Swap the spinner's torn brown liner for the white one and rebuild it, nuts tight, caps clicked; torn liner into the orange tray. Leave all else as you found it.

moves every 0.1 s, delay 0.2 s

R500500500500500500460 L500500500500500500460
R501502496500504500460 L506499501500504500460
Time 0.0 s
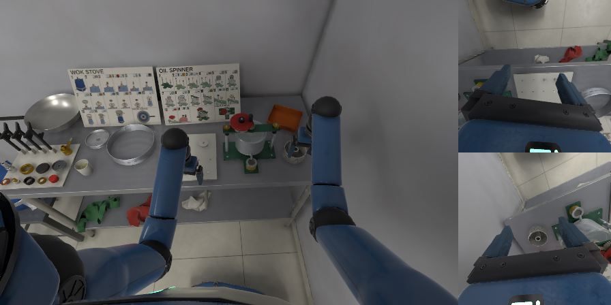C554 R570670368500600500402500517094e563634291 L463686353500600500402500518094e453651277

R502505489500510500460 L516497503500511500460
R503510479500519500500 L531494507500521500500
R505515471500529500500 L545491510500530500460
R506519465500535500460 L553489512500536500464
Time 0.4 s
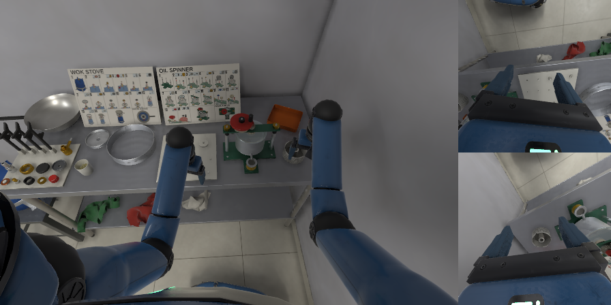C554 R571672364500600500404500528087e563636289 L468686354500600500404500530076e455651278

R506519461500537500470 L556488512500538500500
R505518460500538500500 L557485512500539499500
R505516462500536500500 L556483511500539499500
R504513466499531500500 L555482510500538500500
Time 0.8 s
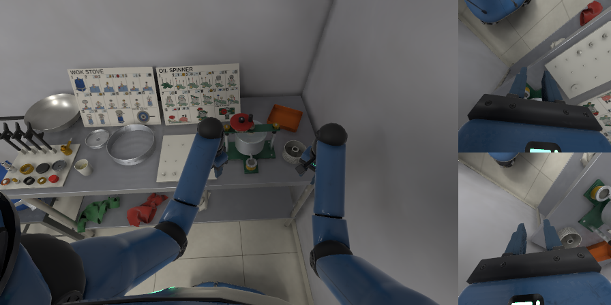C554 R573680348500600500433500574035e562644275 L491681359500600500435500576032e463647287

R503509472499526500500 L553480509500537500500
R502506479500519500500 L546480508500534499500
R501503486500513500500 L538482506500528499500
R501501493500507500500 L528486504500520499500
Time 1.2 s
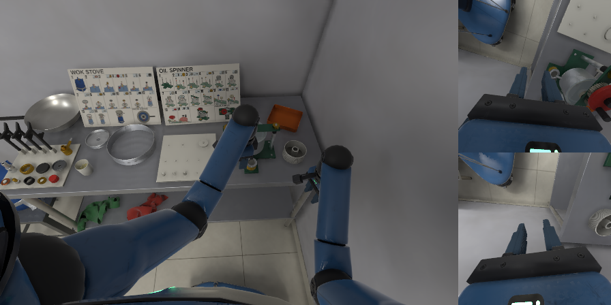C554 R575685334500600500472500596035e561650261 L516672364499600500488500599032e476639297

R500501497 L518490502500514499500
L509495501500508500500
L503498500
hold
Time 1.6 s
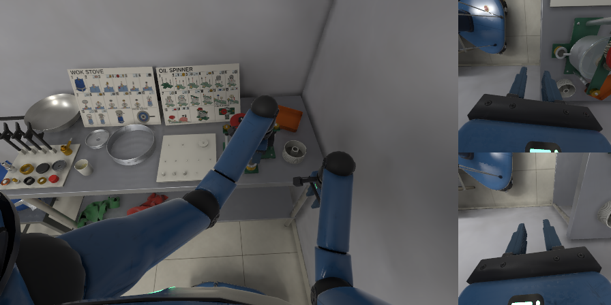C554 R575686331500600500481500598035e561651256 L527667365500600500517500599032e483632302

hold
R500499500 L500499500
R500494500e500495501 L500494500e499495500
R500488500e500488501 L500488500e499489500
R500486500e500486500 L500486500e499486499
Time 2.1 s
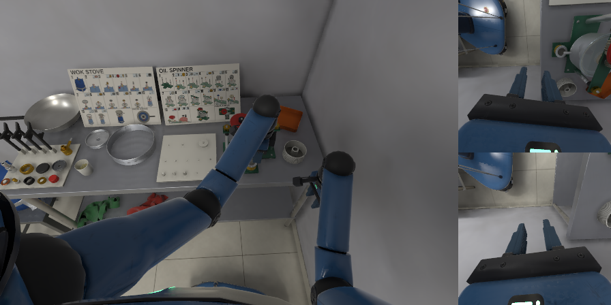C554 R575686331500600500480500598035e561651257 L527667365500600500517500598032e484632303

R500491499e500490500 L499491499e499491499
hold
L500500500
hold
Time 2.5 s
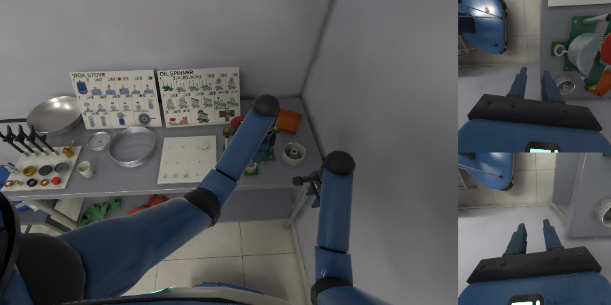C554 R575686331500600500480500598035e561651257 L527667365500600500517500598032e484632303

hold
L500499500
hold
B504499502
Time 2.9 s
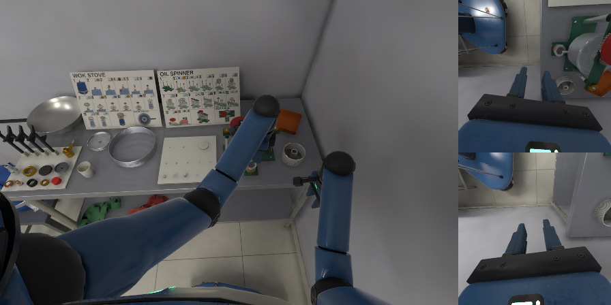C554 R575686331500600500480500598035e561651256 L527667365500600500517500598032e484632302

B508497505
B512495507
B516493509
B521492511
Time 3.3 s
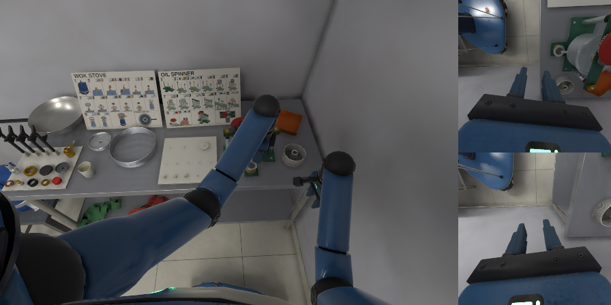C554 R575685332500600500480500598035e561651258 L527666366500600500517500598032e485632304

B524491513
R500500501 B526490515
B528489517
B531489518
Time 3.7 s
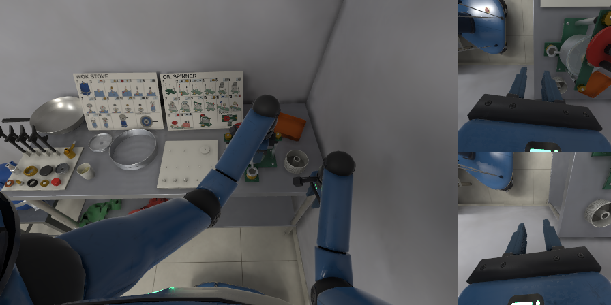C554 R575686331500600500480500598035e561651257 L527667365500600500517500598032e484632303

B533488518
B533488518
B533488519
B533488519
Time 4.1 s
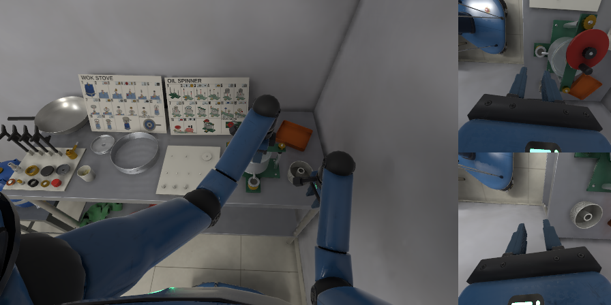C554 R575686332500600500480500598035e561651257 L527667365500600500517500598032e485632303

B533487519
B531488518
B529489517
B527490515
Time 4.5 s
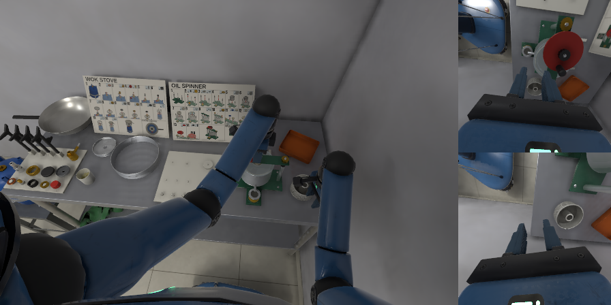C554 R575686331500600500480500598035e561651256 L527667365500600500517500598032e484632302

B525491514
B521492512
B517493509
B513495507
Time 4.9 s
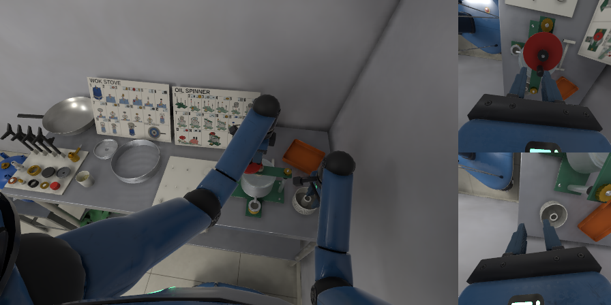C554 R575686331500600500480500598035e561651256 L527667365500600500517500598032e484632302

B509497505
B504498503
hold
hold
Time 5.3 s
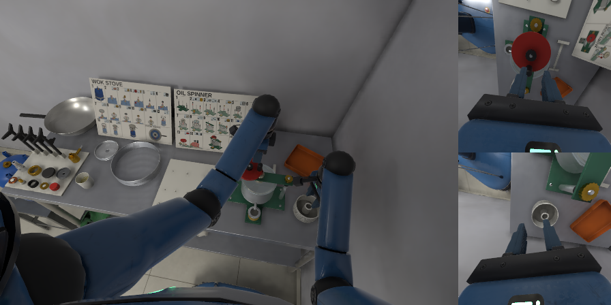C554 R575686331500600500480500598035e560651256 L527667365500600500517500598032e484632302

hold
hold
hold
L503505497
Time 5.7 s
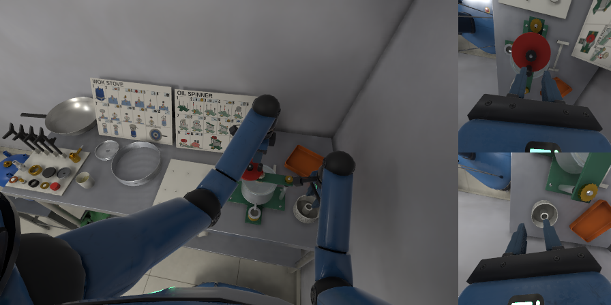C554 R575686332500600500480500598035e561651257 L527667365500600500517500598032e484632303

L506510492
L508512490
L508513490
L504515493
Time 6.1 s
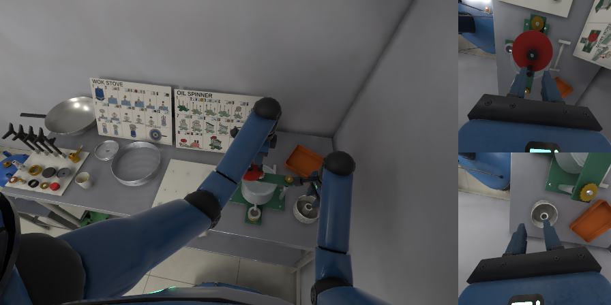C554 R575686331500600500480500598035e561651256 L529669363500600500517500598032e484633301

L501517498
L500516500
L500513500
L500507500
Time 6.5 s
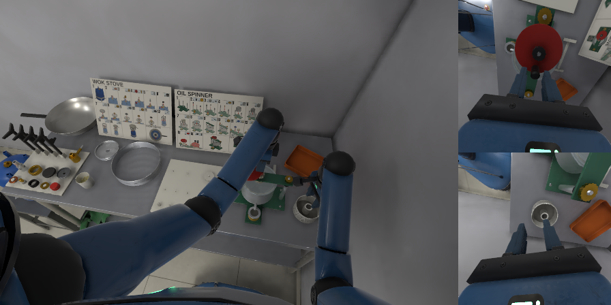C554 R575686332500600500480500598035e561651257 L531676361500600500517500598032e484635299

hold
hold
hold
hold
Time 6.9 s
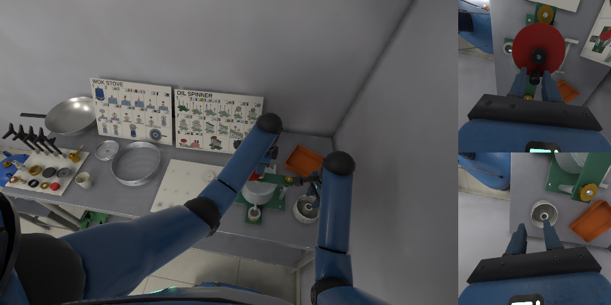C554 R575686331500600500480500598035e561651256 L531680361500600500517500598032e484635298

L500500500500500500468
hold
hold
hold
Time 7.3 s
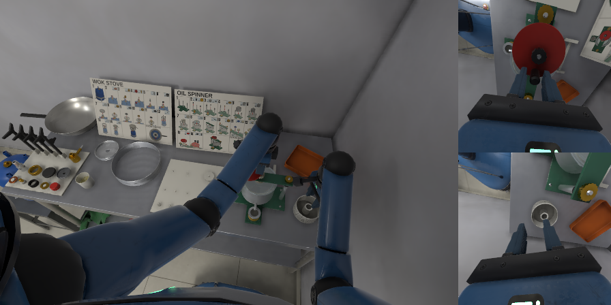C554 R575686331500600500480500598035e561651257 L531680361500600500517500598031e484635298

hold
hold
R499499501 L500495500
R497499503 L500488500
R494499505 L499482500
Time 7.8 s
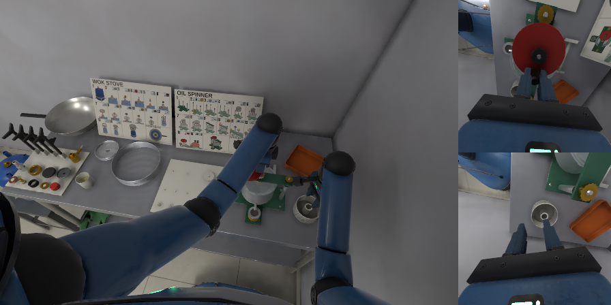C554 R575686331500600500480500598035e561651257 L531680361500600500517500598018e484635298

R491498508 L498481500500499500500
R488497511 L491485503500496500500
R486497514 L478491507500491500500
R484497516 L466498510500486500500
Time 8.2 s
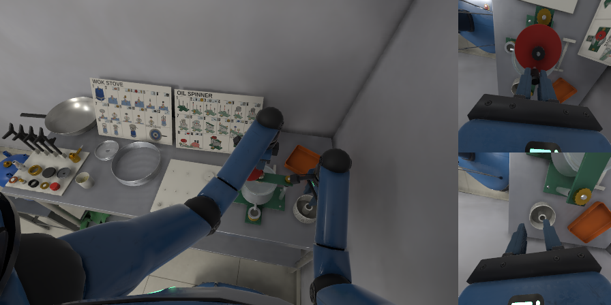C554 R573685334500600500480500598035e561651259 L530673361500600500517500599018e484634299

R482496517 L458503513500483500500
R482495517 L454505514500482500500
R482495516 L454508512500482500500
R482494515 L455511509500481501500
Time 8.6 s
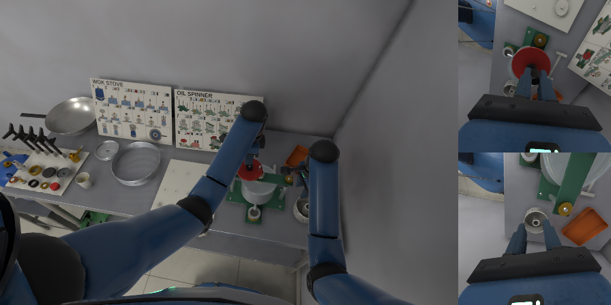C554 R566684341500600500480500598035e559649265 L517671366500600500497500600018e478636300

R482493515 L455514505500481501500
R482493515 L456518501500482500500
R481492515500499500500 L457522497500482500500
R480491514 L459525493500481501500
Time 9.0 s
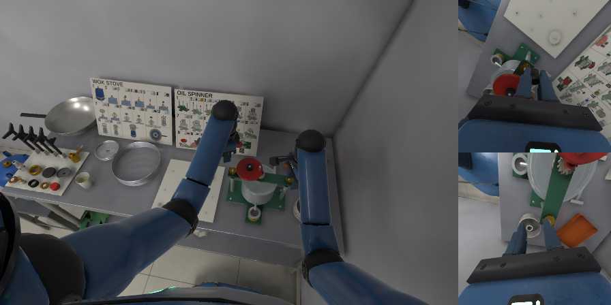C554 R558682348500600500480500598035e557646272 L496676370500600500468500595018e468640299

R481491513 L461527490500481501500
R481490513 L463528488500481500500
R481490512 L465529487500481500500
R480490511 L466530486500482501500
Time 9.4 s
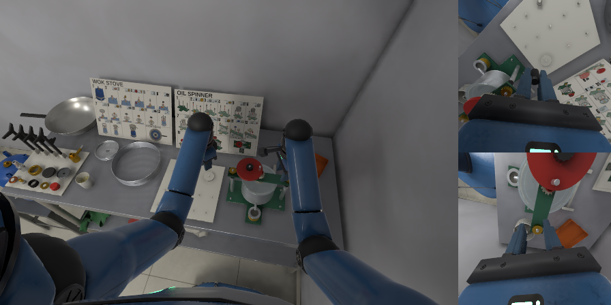C554 R549678354501600500479500598035e554643278 L478687367500600500443500582018e460645291

R479491510 L465531487500482501500
R478493509 L465531488501482500500
R477495508 L465531489501481500500
R477496506 L466532490500481501500
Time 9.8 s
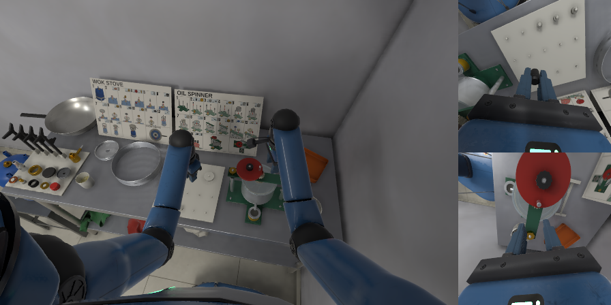C554 R540674360501600500479500598035e550639284 L462701362500600499421500562018e454649283

R477498504 L467533492500482501500
R478501502 L470532494500483500500
R480504500 L476530496500485500500
R484506499 L485526498501488501500
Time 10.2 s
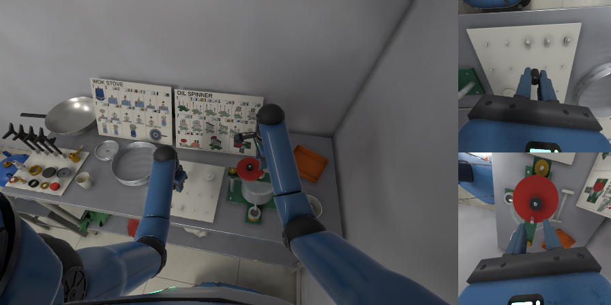C554 R530672363501600500479500598035e545636288 L447716357500600500407500537018e450651278

R488508500 L493521499501493501500
R492509500 L498517499500497500500
R496510499 L500513499500499500500
R499510499 L500509499
